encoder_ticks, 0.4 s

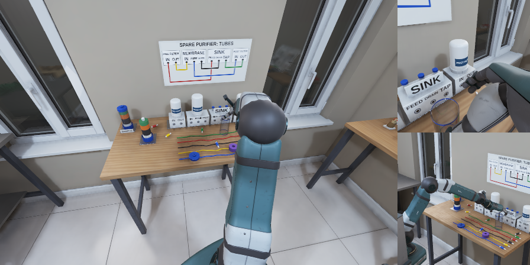R joints 38 25 95 9 54, 621 -389 156, 62 13 -77, 21 -98 0, 89, tips 15 -5 125, 21 99 126, 4 99 125. Torso joints 492. Base. Camera 16 133 636, 70 -36 -62, -46 -89 0
2478,2328,3125,2151,2662,89,15,-5,125,21,99,126,4,99,125,492,0,0,2048

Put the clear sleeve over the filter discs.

2478,2339,3119,2146,2663,84,15,-1,125,21,95,126,5,94,125,492,0,0,2048
